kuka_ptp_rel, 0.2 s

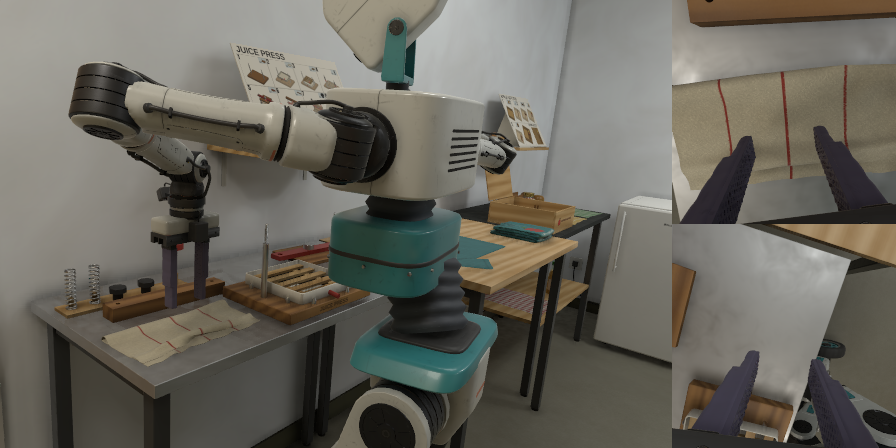R joints 122 106 -94 134 -77 115 -56, 235 -419 237, 0 0 -100, -100 3 0, 50. L joints 102 42 -118 114 -90 68 -115, 402 183 71, 0 0 -100, -9 -100 0, 60. Torso joints 358. Base. Camera -313 898 450, 47 -86 -21, -87 -49 7

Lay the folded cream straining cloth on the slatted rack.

L: PTP_REL {A1 -0.04, A2 -0.02, A3 -0.02, A4 -0.04, A5 -0.02, A6 -0.01, A7 -0.22}
